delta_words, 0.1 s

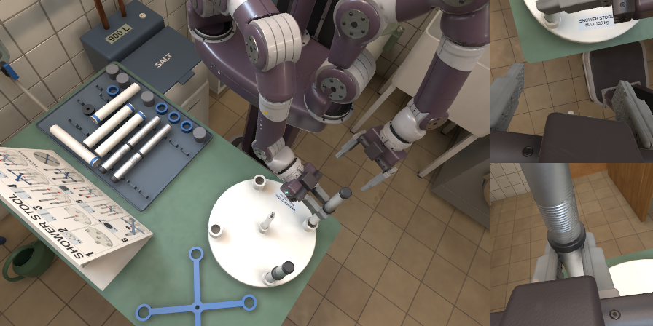R 290 786 241, 70 35 -62, -66 1 -75, 24. L 356 729 332, -34 92 -21, -52 0 85, 94. Base. Camera 968, 9 90 42, 99 -10 0

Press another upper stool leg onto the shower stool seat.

R near 2 close 24 L right 0 B500500500
